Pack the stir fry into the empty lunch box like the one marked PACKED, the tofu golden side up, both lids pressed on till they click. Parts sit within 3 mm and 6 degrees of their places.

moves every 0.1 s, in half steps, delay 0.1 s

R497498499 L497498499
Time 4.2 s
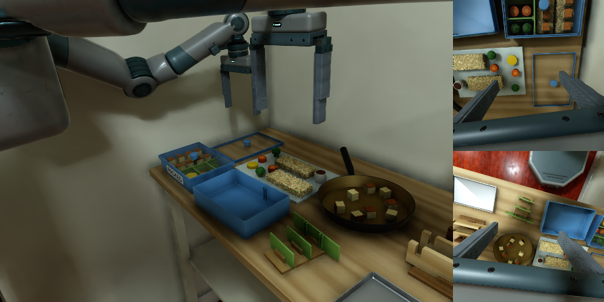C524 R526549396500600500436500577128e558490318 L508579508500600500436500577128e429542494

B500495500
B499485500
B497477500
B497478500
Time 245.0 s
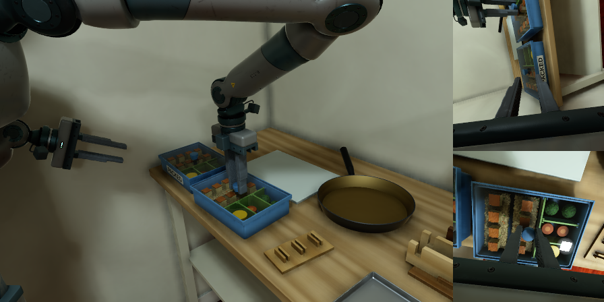C524 R499613437500600500561500420027e543498382 L420589461582545537461589478030e307594384

hold
hold
hold
R497496499
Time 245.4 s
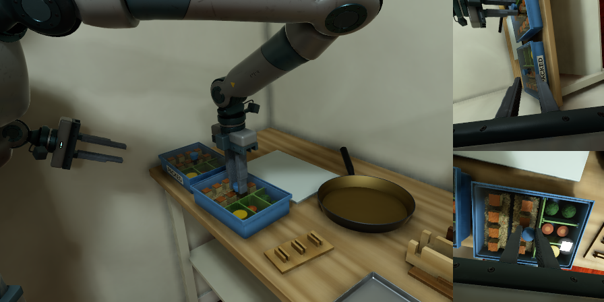C524 R499612437500600500560500420027e543498383 L419589461582544536461589478030e306593384

R496498497
R496498497
R496498497
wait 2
R496500497500500500518
hold
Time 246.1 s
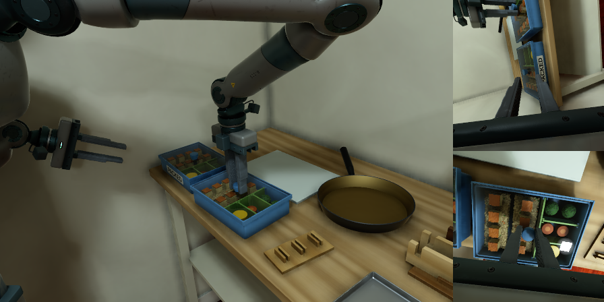C524 R499613437500600500560500420027e543498383 L419589461582544536461589478030e306593384

hold
hold
R498488496
R498466496
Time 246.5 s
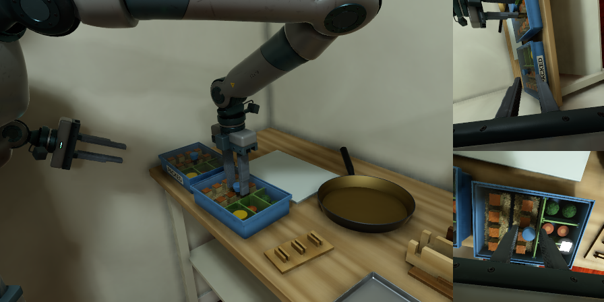C524 R499612437500600500561500420045e543498383 L419589461582544537461589478030e307593384

R499438498
R497414499
R497396499
R497384499
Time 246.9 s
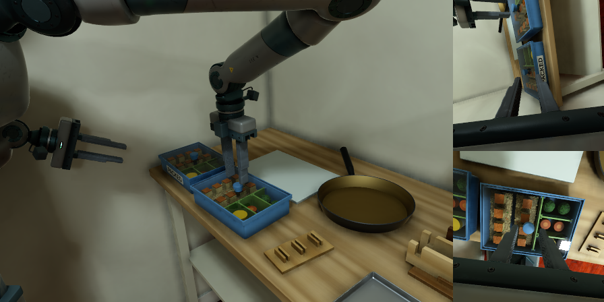C524 R499602437500600500560500420045e544492380 L419589461582544537461590478030e306593384

R499388498
R497402499e498458468
R497430499e499472474
R497462499e499490485
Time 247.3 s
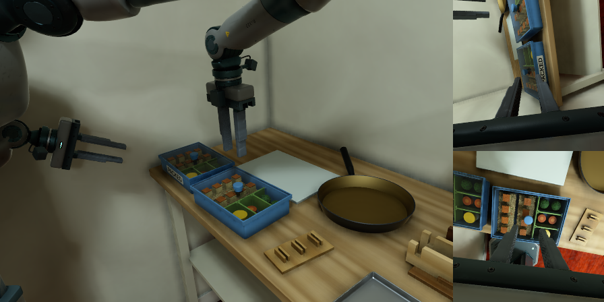C524 R499583437500600500561500420045e544482374 L419589461582544537461590478030e306593384

hold
hold
hold
hold
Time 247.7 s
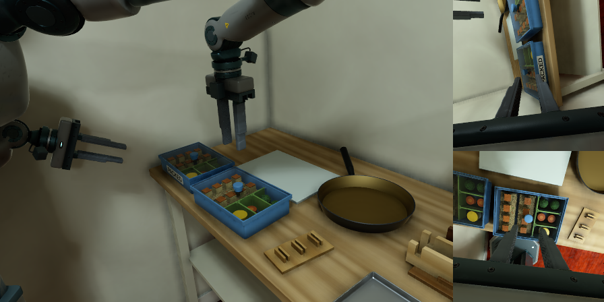C524 R499580437500600500560500420045e543481372 L419589461582544536461589478030e306593384

hold
hold
hold
hold
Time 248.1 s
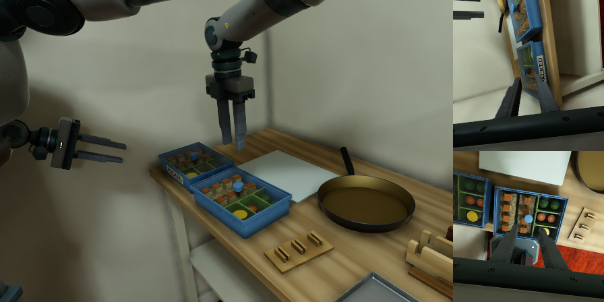C524 R499580437500600500560500420045e543481373 L419589461582544537461590478030e306593384

hold
hold
hold
hold
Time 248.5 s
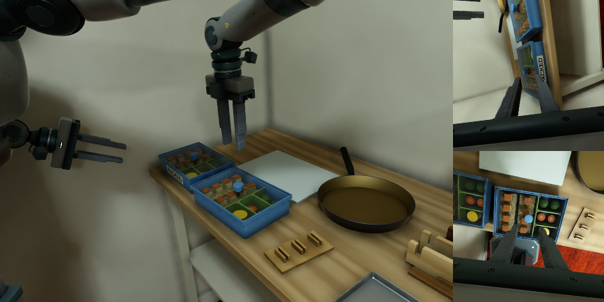C524 R499580437500600500560500420045e544481373 L419589461582544537461589478030e306593384

done
